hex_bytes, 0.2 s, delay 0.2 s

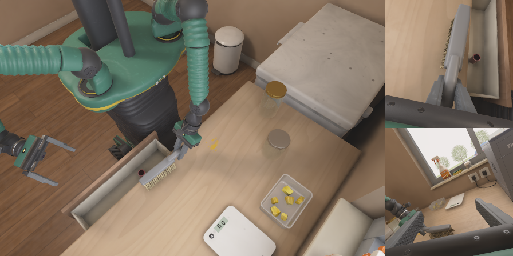R -444 776 328, 93 7 -37, -37 29 -88, 110. L -72 954 453, -33 90 -29, -67 0 75, 22. Base. Camera 1016, -1 85 52, 100 1 0

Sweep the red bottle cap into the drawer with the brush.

8008008008008008000007B874087C7FB7F97F7FFF800800800
